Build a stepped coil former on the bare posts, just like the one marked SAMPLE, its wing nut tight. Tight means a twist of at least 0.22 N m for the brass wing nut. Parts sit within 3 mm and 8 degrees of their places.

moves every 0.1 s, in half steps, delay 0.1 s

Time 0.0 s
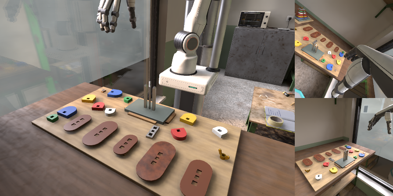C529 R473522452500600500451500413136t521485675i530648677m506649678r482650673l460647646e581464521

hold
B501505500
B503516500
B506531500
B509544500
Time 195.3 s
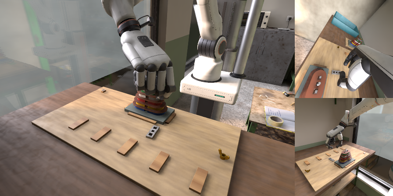C529 R505566366500600500569500427014t524541655i524591656m509562605r486557594l470556585e552472456

R501552480500466500500
R502552482500468500500
R502552484500472500500
R503546486500478500500
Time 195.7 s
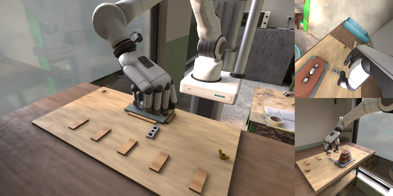C529 R506577362500600500585500448014t524542655i524592657m509562605r486557594l470555585e544481446

R503540490500484500500
R502534495500490500500
R499526498500496500500
R500514500
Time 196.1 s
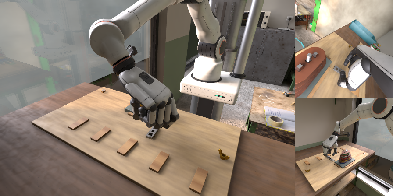C529 R506587359500600500590500457014t524542655i524592657m509562605r486557594l470555585e540488439

R501508502
hold
hold
hold
hold
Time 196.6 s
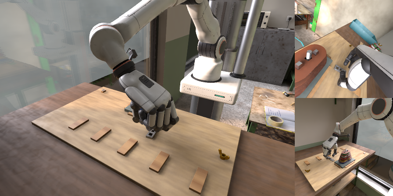C529 R506588359500600500590500457014t524542655i524592657m509562605r486557594l470555585e539488439

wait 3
R501504504500498500500
R501510504
R503514503
R503514503
R501512504
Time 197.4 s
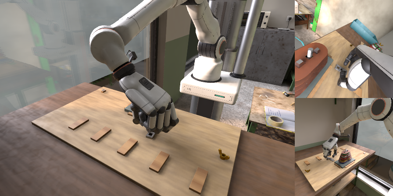C529 R506591360500600500591500458014t524542655i524592657m509562605r486557594l470555585e539489439

R501510502
R501508502
R501504502
R501500502
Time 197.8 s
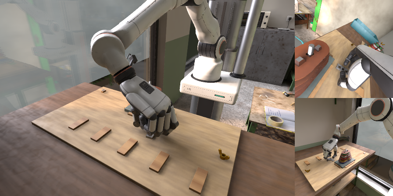C529 R506593360500600500591500458014t524542655i524592657m509562605r486557594l470555585e539489438

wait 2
Rt500505500i501494500
R501500502
hold
Rt500502500i500494500
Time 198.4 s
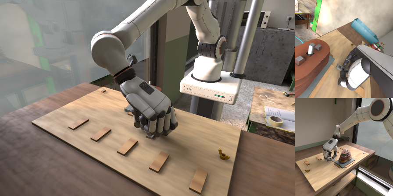C529 R506593360500600500591500458007t524546655i525587657m509562605r486557594l470555585e539489438

Rt500502500i500494500
Ri501494500
Rt500500499i500498498
Rt501503497i501496496m500500497r500500497l500500497
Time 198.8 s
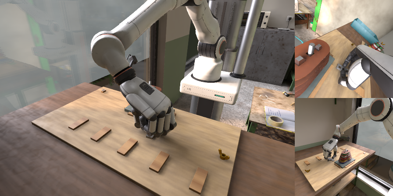C529 R506593360500600500591500458005t524546656i526583658m509562605r486557594l470555585e539489438

Rt501507496i501494496m500499495r500500496l501500496
Rr500500496
Rt501509497i501493498m500500495r500500496l501501496
Rm500500496r500500496
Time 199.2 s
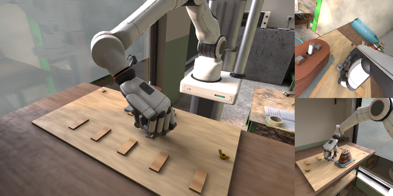C529 R506593360500600500591500458005t525546654i526583656m509561600r486557590l470556581e539489438

Ri501492497m500500496r500501496l501501497
Rm500500496r500501496l500501497
Rm500500496r500501496l500501497
Rm500500496r500501496l500501497
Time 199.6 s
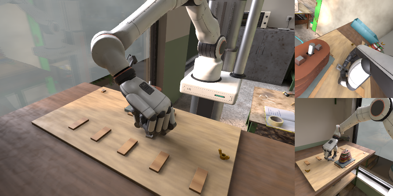C529 R506593360500600500591500458005t525546655i525583657m509562595r486557585l470557577e539489438

R501496502m500501496r500501496l500501497
R501488502
R500466504498504501500m500502498r499502498l500501498
R500438511498512501500
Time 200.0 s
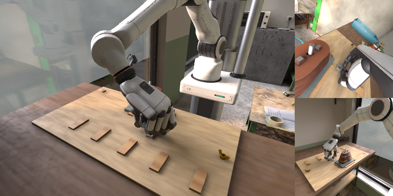C529 R506592360500600500591500458005t525546655i525583657m509563591r486558581l469558573e539489439

R499416520500526500500
R497406531500542500500m500500499r500502499
R497402540500556500500
R497402546499564498500
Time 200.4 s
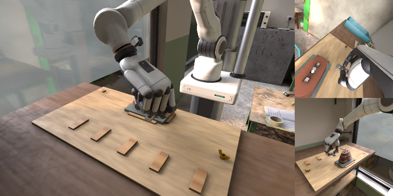C529 R506576363500600500581500441006t525546655i525583657m509564590r486560580l469559572e545479448

R497418546499566498500
R495438547500566500500
R497462546501564502500
R497484546501564502500
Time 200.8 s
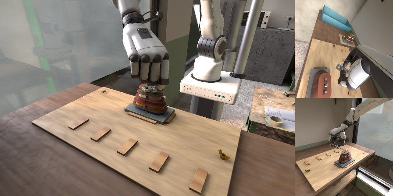C529 R504559374500600500542500409006t525546655i525583657m509564589r486561579l469559572e560465466

R498496548501566502500
R496498549501566502500
R497498546501564502500
R497498542501560502500
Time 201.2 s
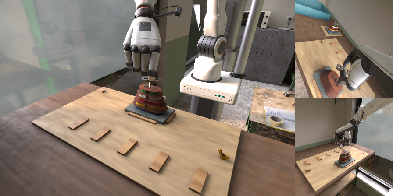C529 R503557385501600500486500401006t525546655i525583657m509564589r486561579l469559572e579460482

R497498536501550504500
R498500529501538504500
R499504520503526501500
R499510509503512501500
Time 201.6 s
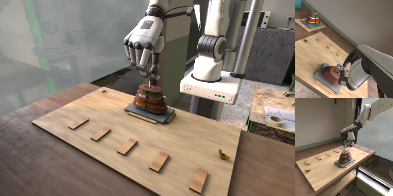C529 R503557392500600499454499411006t525546655i525583657m509564589r486561579l469559572e587460488

R501514502503504501500
R500508500
hold
hold
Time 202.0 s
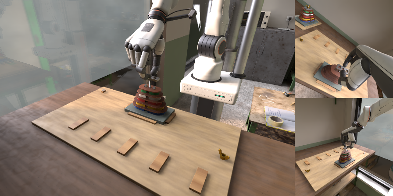C529 R503559393500600500449500414006t525546655i525583657m509564589r486561579l469559572e587460489

R500502500499500498500
R498504501497500497500
R497504499496500495500
R497504499496500495500
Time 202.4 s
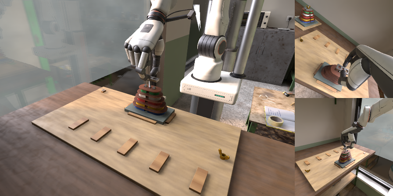C529 R502560393502600499449500414006t525546655i525583657m509564589r486561579l469559572e587460488

R500510500499500496500
R501516502
R501520502
R501520502
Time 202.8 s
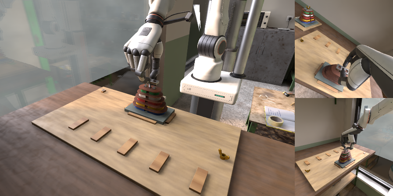C529 R502563392504600498449500414006t525546655i525583657m509564589r486561579l469559572e585460486

R501518502
R500516500
R500512500
R500508500
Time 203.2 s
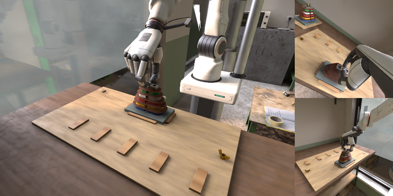C529 R502567392504600498449500414006t525546655i525583657m509564589r486561579l469559572e584460486

R501504502
R501504502
hold
hold
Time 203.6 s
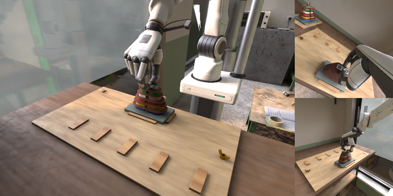C529 R502568392504600497449500414006t525546655i525583657m509564589r486561579l469559572e583460485

Rt500506497i501494497
Rt500502499i500498499
Rt500499500i500501500
Rt500499500i500502500
Rt500497500i500503500
Rt500497500i499503500
Rt500494500i499507500m500499503r500499502l500499502
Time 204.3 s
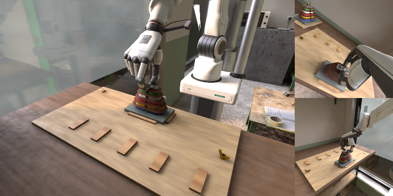C529 R502568392504600498449500414009t524544655i525585657m509564589r486561579l469559572e583460485

Rt500496500i499507500m500499508
Rt500498500m500497510r500497508l501497507
Rm500499510r500498505l501498505
Rt500501500m500500508r500496506l501497505
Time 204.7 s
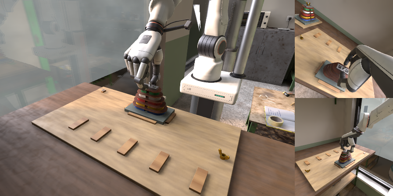C529 R502568392504600498449500414015t524540655i524593657m509561599r486558586l469556578e583460485

Rr500497505l501498504
Rm500500503
Rr500500503l501500503
Rr500501502
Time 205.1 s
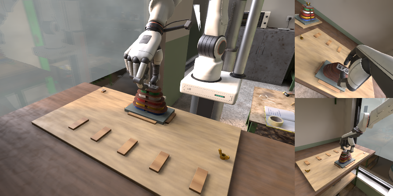C529 R502568392504600498449500414015t524541655i524593657m509561605r486555591l470554582e583460485

R501494502l500501502
R501486502500502500500m500501501r500501502
R495468504500506500500
R489454511500510500500
R469458525500524500500
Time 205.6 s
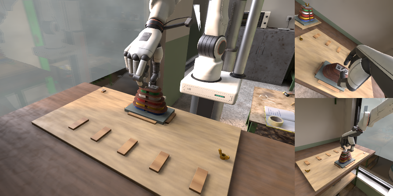C529 R502565393504600497447500415015t524541655i524593657m509562605r486557593l470555584e585460486

R452472541500540500500
R442488549503550501500
R437496553503554501500
R435500554503554503500
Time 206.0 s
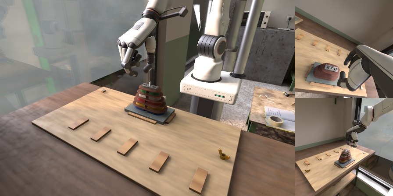C529 R491558402503600496423500437016t524541655i524593657m509562605r486557593l470555584e588460489

R435500554503554503500
R435502554505556502500
R429506558505560502500
R424518563505564502500
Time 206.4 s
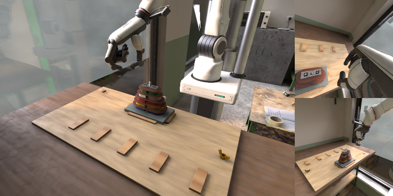C529 R477559413502600496403501474016t524541655i524593657m509562605r486557594l470555584e584460486

R421542566507566502500
R424566563507564502500
R426584562507564502500
R432592557505558502500
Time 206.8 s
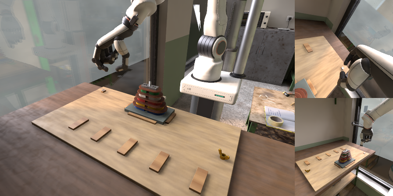C529 R459569427501600497403502523016t524541655i524593657m509562606r486557594l470555584e568462476

R449590544505544502500
R467576530505530502500
R484550515503516503500
R498524505
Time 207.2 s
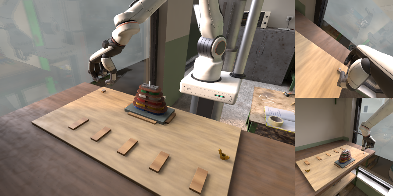C529 R449585435501600499413502550016t524541655i524593657m509562606r486557594l470555584e555466469

R503506501
R503502501
hold
hold
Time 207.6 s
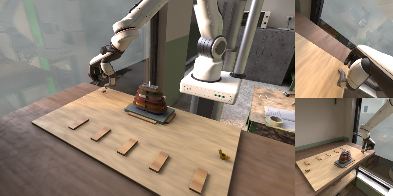C529 R449588436500600500414500551016t524541655i524593657m509562606r486557594l470555584e553467468

hold
Rt500501500i500498500
R501500502t500501499i500498499
R501504502t500501500
R501506502i500498499
R501506502t500503499i501496499m500500498r499501498l500501499
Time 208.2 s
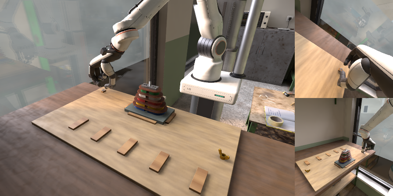C529 R449589436500600500414500551014t525541654i524591656m509562606r486557594l470555584e553467468

R501506502t500505498i501495498m500499495r500500496l501501496
R501510502t500499500i500501500m499500500r500500501l500500501
R500510500t500499501i500502501
R502510499l500500502
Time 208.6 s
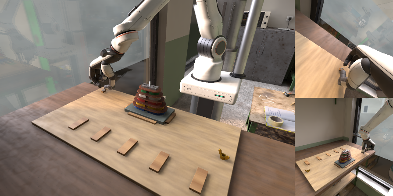C529 R448591436500600500414500551008t525545653i525588655m509561602r486557591l470556582e552468467

R503508501
R503506501i499500500l501500500
R501504502
R501504502
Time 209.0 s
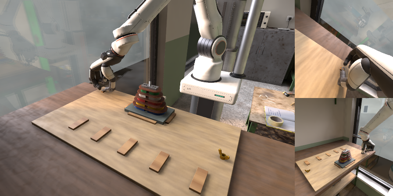C529 R448593436500600500414500551012t525543655i525590656m508562605r486557594l470556585e551469467

R503504501502500499500
R502504499
R500504500m500500501
R501504502
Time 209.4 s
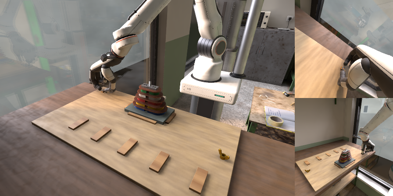C529 R448594436500600501414500551012t525543655i525590656m508562605r486557594l470555585e550469466

R503498501
Ri500500501
hold
hold
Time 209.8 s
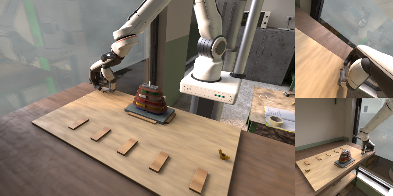C529 R449594436500600501414500551012t525543655i525590656m509562605r486557594l470555585e551469466

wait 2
R500494500
R500490500
hold
R503496501
hold
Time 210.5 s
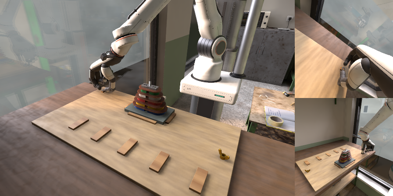C529 R448593436500600501414500551012t525543655i525590657m509562605r486557594l470555585e551469466

hold
Rt500503500i500497500
Rt500505500i501495500
Ri501495500
Rt500503500i501494500
Rt500502500i500495500
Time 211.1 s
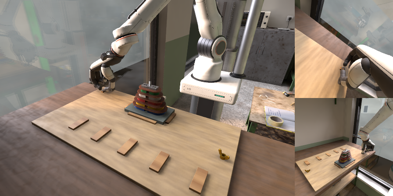C529 R449593436500600501414500551005t525547655i526586657m509562605r486557594l470555585e551469466

Rt500502500i500495500
Rt500503500i500494500
Rt500504500i501494500
Rt499500500i501494500
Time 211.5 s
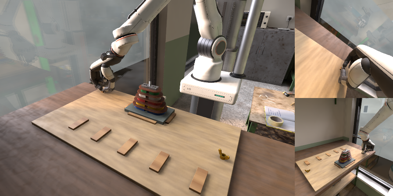C529 R449593436500600501414500551000t525550655i526580658m509562605r486557594l470555585e551469466

Rt500501499i500498498m500500499r500500499
Rt500503498i500497497m500500496r500501497l500501497
Rt501504498m500500495r500500496l500500496
Rt501505498i501496498m500500495r500500496
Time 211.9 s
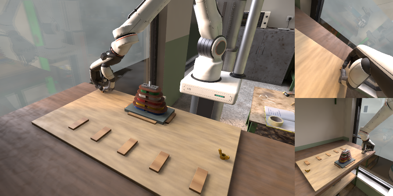C529 R449593436500600500414500551000t524550655i526578657m509562604r486557593l470556584e551469466

Rm500500495r500500496l500501496
R500498500m500500496r500501496
R500492500m500501497l500501497
R502480499r499501497
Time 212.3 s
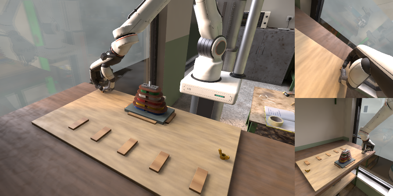C529 R448593436500600501414500551000t525550654i527578657m509562597r486557588l470557579e551469466

R512454493
R524432484
R546414464501498502500
R569408447500498500500
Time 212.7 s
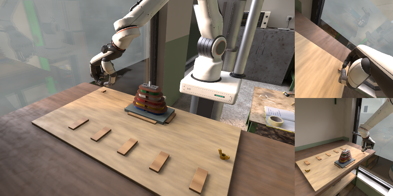C529 R452582433500600500414500551000t525550654i527578657m509563596r486558585l469557577e560465470

R586406434500498500500
R589414432499496498500
R594432428
R592456429500498496500
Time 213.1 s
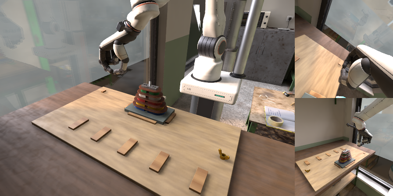C529 R470562419498600500413498550000t525550654i527578657m509563596r486558585l469557577e573461474

R592478427500498496500
R592492429
R589500432499496496500
R583500437
